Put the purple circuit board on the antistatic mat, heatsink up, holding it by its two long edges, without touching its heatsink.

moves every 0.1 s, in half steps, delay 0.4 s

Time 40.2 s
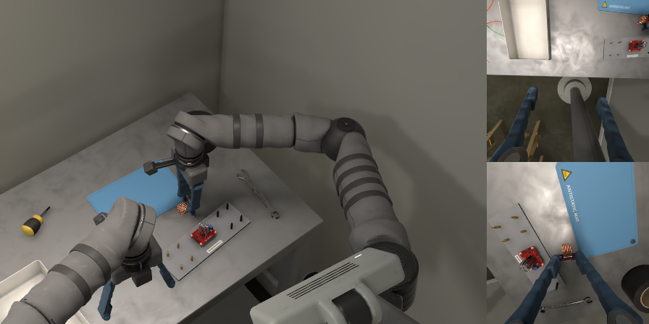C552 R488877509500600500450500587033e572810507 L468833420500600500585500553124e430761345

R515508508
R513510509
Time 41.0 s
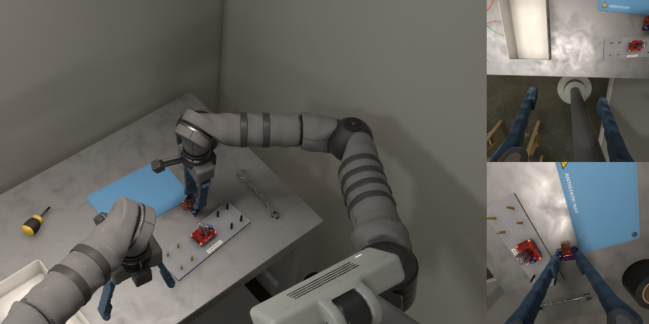C552 R493879512500600500450500587032e576810508 L468833420500600500585500553124e430761345

hold
hold
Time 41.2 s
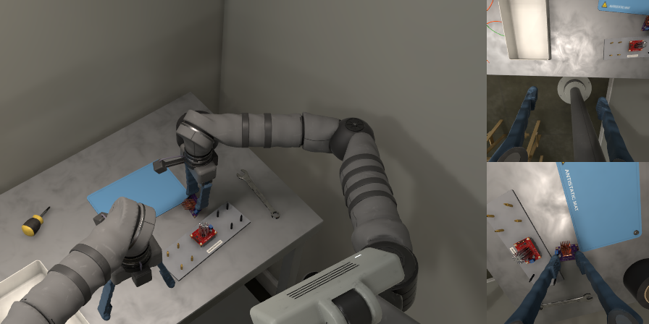C552 R494879513500600500450500587033e577810508 L468833420500600500585500553124e430761345

hold
R500486500500500500520
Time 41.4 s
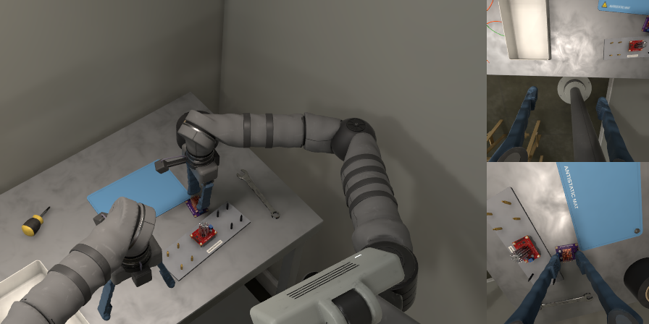C552 R494880513500600500450500587033e578811508 L468833420500600500585500553124e430761345

R500474500500502500500
R500470500500514500500
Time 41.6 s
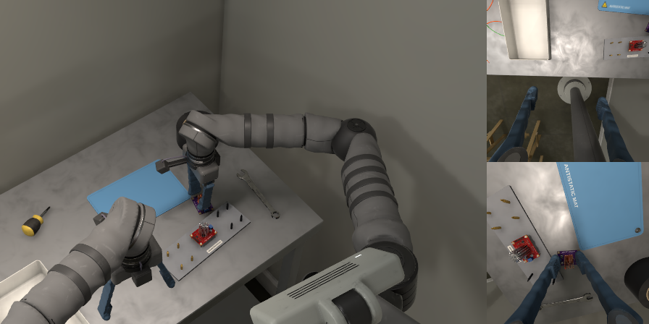C552 R494880513500600500450500587033e578811508 L468833420500600500585500553124e430761345

R502476500502530498500
R502484502502554496500
R504488500501576492500
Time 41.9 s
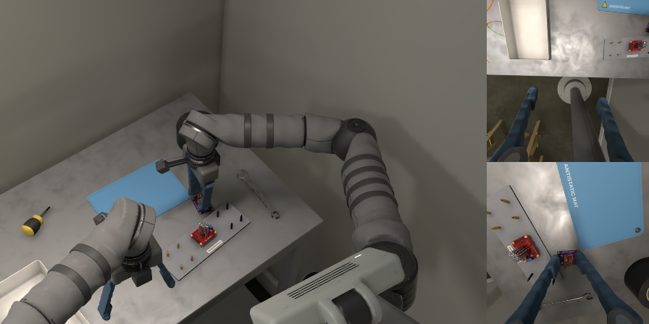C552 R494879513500600500450500587033e578810508 L468833420500600500585500553124e430761345

R504490500501592490500e482512498
R506492499501598490500
